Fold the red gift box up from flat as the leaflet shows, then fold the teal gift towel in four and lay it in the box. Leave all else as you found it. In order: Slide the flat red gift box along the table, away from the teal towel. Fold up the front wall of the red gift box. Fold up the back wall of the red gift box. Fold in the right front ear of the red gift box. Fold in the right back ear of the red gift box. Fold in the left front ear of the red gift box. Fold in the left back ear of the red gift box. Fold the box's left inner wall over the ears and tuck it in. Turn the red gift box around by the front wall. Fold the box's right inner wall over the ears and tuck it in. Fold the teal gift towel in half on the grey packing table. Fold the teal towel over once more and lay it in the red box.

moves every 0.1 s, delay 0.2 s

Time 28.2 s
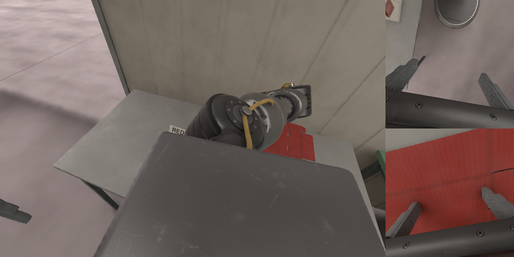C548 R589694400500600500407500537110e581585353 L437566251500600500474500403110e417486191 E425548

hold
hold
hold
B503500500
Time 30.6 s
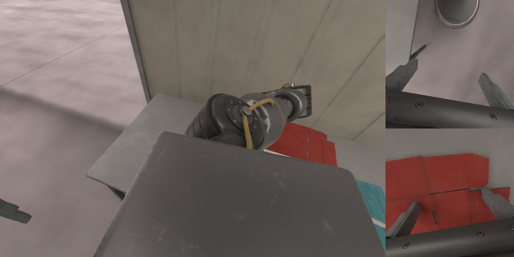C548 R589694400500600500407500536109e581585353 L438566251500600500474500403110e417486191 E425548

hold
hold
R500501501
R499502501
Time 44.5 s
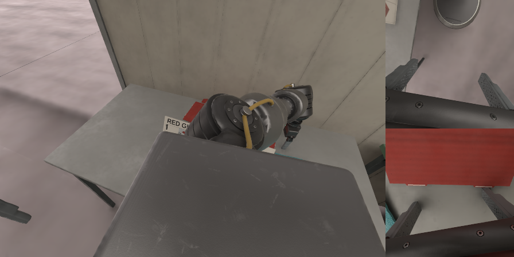C548 R624682390500600500520500598110e581585352 L437566251500600500474500403110e417486191 E425548

hold
B501500500
hold
B502500500
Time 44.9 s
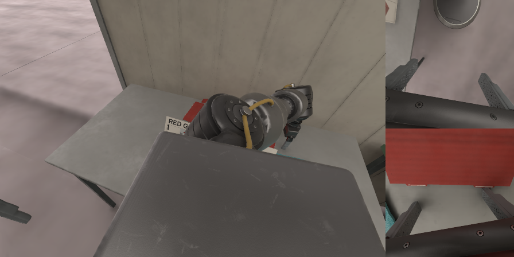C548 R624682390500600500520500598110e581585352 L438566250500600500474500403110e417486191 E425548

B503500500
B505500500
B506500500
B507500500
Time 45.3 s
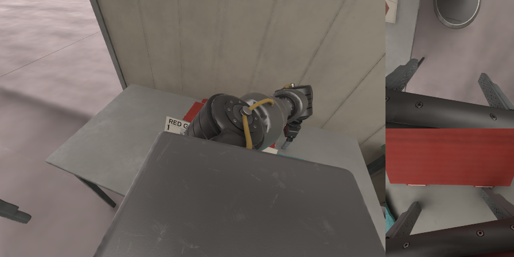C548 R623682390500600500520500598110e581585352 L437566251500600500474500403110e416486191 E425548

B507500500
B508500500
B509500500
B510500500
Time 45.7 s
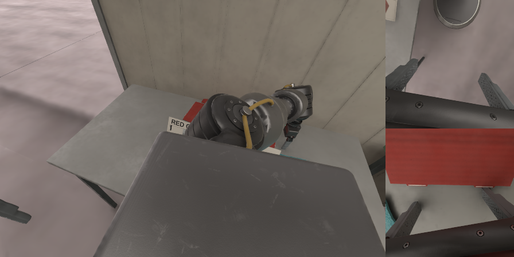C548 R624682390500600500520500598110e581585352 L437566251500600500474500403110e416486191 E425548

B510500499
B511500500
B511500500
B511500500
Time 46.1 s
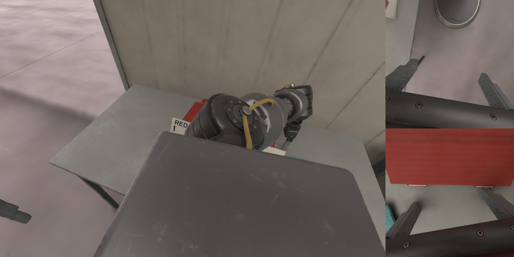C548 R624682390500600500520500598110e580585353 L437566251500600500474500403110e416486191 E425548

B511500500
B512500500
B511500500
B511500500
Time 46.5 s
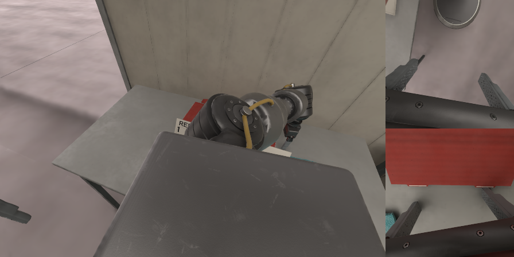C548 R624682390500600500520500598110e580585353 L437566251500600500474500403110e416486191 E425548

B510500500
B510500500
B509500500
B509500500
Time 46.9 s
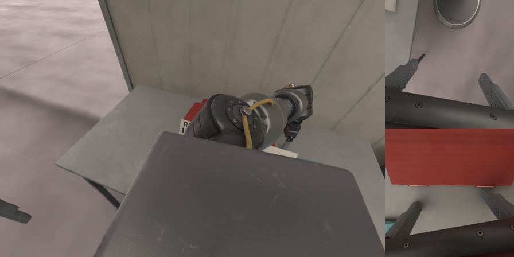C548 R624682390500600500520500598110e581585352 L437566251500600500474500403110e416486191 E425548

B508500500
B507500500
B505500500
B504500500
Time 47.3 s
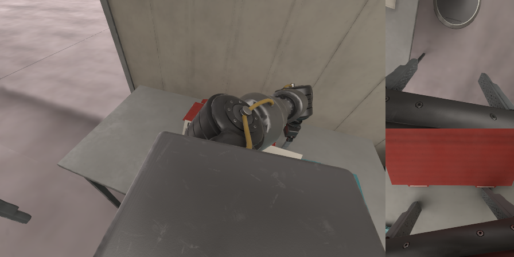C548 R624682390500600500520500598110e581585352 L437566251500600500474500403110e416486191 E425548

B504500499
hold
hold
B505500500
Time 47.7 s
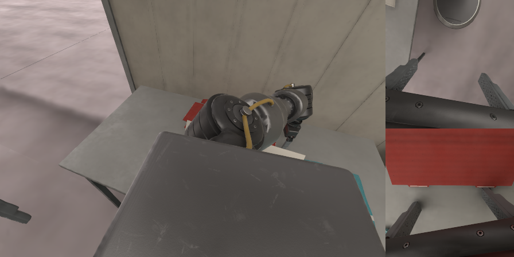C548 R623682390500600500520500598110e581585353 L437566251500600500474500403110e416486191 E425548

B517500500
B531500500
B538500500
B534500500
